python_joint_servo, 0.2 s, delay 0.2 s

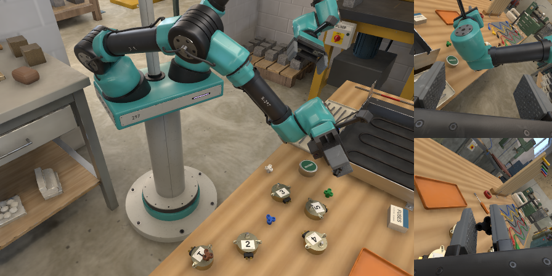R joints -26 73 76 -125 80 -100, 824 97 963, 87 -49 -3, -24 -49 84, 21. L joints 26 16 123 93 55 53, 510 293 1043, 73 -66 -20, -56 -73 39, 94. Camera 1074 -411 1444, -66 40 -64, 52 85 0
right.servo_j([-0.457, 1.282, 1.326, -2.185, 1.395, -1.740])
right.gripper.move(0.021)
left.servo_j([0.458, 0.287, 2.142, 1.624, 0.955, 0.919])
left.gripper.move(0.094)

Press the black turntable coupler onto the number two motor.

right.servo_j([-0.456, 1.260, 1.357, -2.147, 1.379, -1.693])
right.gripper.move(0.000)
